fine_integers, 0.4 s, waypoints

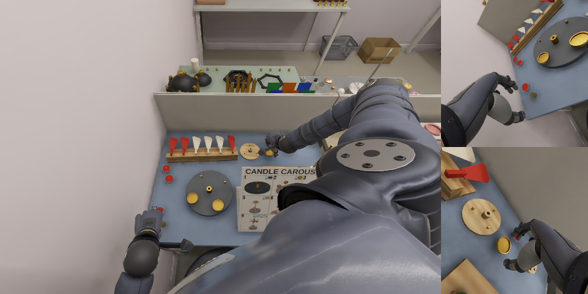R 380 -548 810, -8 -19 -98, 93 -36 0, 56, tips 15 11 125, 24 82 125, 6 82 125, -10 40 66, -22 39 60. L 341 55 905, 11 19 -98, -88 47 -1, 52, tips 15 -13 125, 24 -80 126, 6 -80 125, -10 -41 66, -21 -39 59. Base. Head -35 55. Camera 108 -42 1575, 46 -33 -82, -58 -81 0
37992,-54839,80985,24851,17089,-2607,5563,1486,1146,12466,2362,8226,12514,606,8191,12491,-1007,4032,6606,-2154,3914,5954,34073,5519,90512,-15167,25252,1615,5219,1523,-1306,12459,2411,-8048,12579,608,-8001,12542,-958,-4075,6581,-2094,-3945,5924,0,0,0,-6193,9662

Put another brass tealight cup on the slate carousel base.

38851,-53978,78985,24883,16979,-2605,5572,1548,1174,12414,2397,8244,12541,583,8243,12532,-1011,4033,6534,-2130,3861,5986,34100,5436,90408,-15064,25337,1600,5219,1450,-1229,12459,2409,-8065,12580,605,-8005,12538,-960,-4075,6586,-2069,-3947,5934,-1,0,0,-6174,9663
